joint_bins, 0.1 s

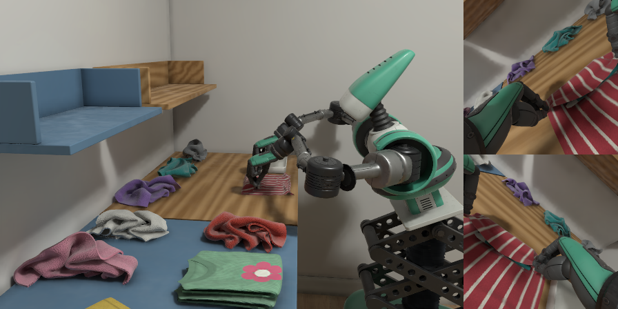R joints -39 113 70 127 62 -59 64, 586 -172 50, 16 7 -98, 98 13 17, 0, tips 16 44 124, 24 49 125, 6 47 125, -10 43 56, -22 42 51. L joints 113 41 -81 121 49 -83 78, 581 41 47, 16 -6 -99, -98 6 -16, 0, tips 15 -43 124, 25 -50 126, 4 -47 125, -10 -43 56, -22 -42 51. Torso joints 56. Base. Camera 437 1544 511, 15 -96 -23, -99 -15 0

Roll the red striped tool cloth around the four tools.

126 125 126 133 117 130 134 1 128 128 128 128 128 128 128 128 128 128 128 128 128 128 128 126 129 125 134 119 128 133 0 128 128 128 128 128 128 128 128 128 128 128 128 128 128 128 128 128 128 128
